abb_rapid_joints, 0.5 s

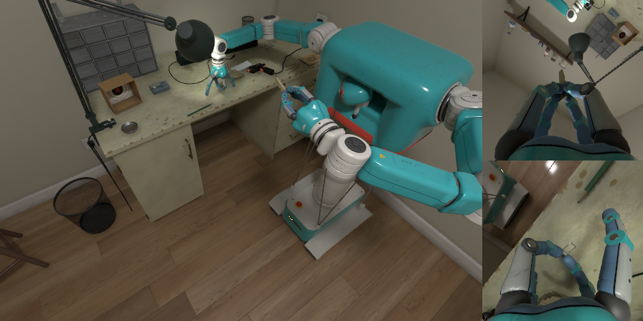R joints -4 79 5 97 84 -86 96, 347 -574 790, 5 10 -99, -3 -99 -10, 6, tips 0 -9 111, 76 0 121, 0 10 111, -76 0 122. L joints 86 53 -63 88 -1 45 91, 488 10 1164, -14 -99 4, 14 -6 -99, 4, tips 0 9 123, 5 0 123, 0 -8 123, -6 0 123. Torso joints 356. Camera 881 372 1540, -37 -52 -77, -82 57 1
T_ROB_R: MoveAbsJ [-3.7,78.5,5.4,96.7,84.1,-86.5,95.8], vmax, fine, tool0;
T_ROB_R: g_MoveTo 5.5;
T_ROB_R: Set_thumb [0.0,-9.3,111.1];
T_ROB_R: Set_index [76.0,0.0,121.4];
T_ROB_R: Set_middle [0.0,9.7,111.0];
T_ROB_R: Set_ring [-75.8,0.0,121.7];
T_ROB_L: MoveAbsJ [85.6,52.8,-63.3,88.2,-1.4,44.8,90.6], vmax, fine, tool0;
T_ROB_L: g_MoveTo 4.2;
T_ROB_L: Set_thumb [0.0,9.3,123.5];
T_ROB_L: Set_index [5.3,0.0,122.7];
T_ROB_L: Set_middle [0.0,-8.2,123.3];
T_ROB_L: Set_ring [-5.5,0.0,122.9];
Set_torso [355.6];

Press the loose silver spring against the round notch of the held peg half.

T_ROB_R: MoveAbsJ [-10.2,76.6,16.5,101.8,92.9,-86.3,92.4], vmax, fine, tool0;
T_ROB_R: g_MoveTo 0.0;
T_ROB_R: Set_thumb [0.0,0.6,103.1];
T_ROB_R: Set_index [76.2,0.0,121.3];
T_ROB_R: Set_middle [0.0,-4.0,100.2];
T_ROB_R: Set_ring [-75.7,0.0,121.8];
T_ROB_L: MoveAbsJ [85.6,52.7,-63.2,88.2,-1.4,44.8,90.5], vmax, fine, tool0;
T_ROB_L: g_MoveTo 0.0;
T_ROB_L: Set_thumb [2.0,-9.6,111.5];
T_ROB_L: Set_index [-11.8,0.0,111.5];
T_ROB_L: Set_middle [5.0,16.8,105.3];
T_ROB_L: Set_ring [4.7,2.0,117.5];
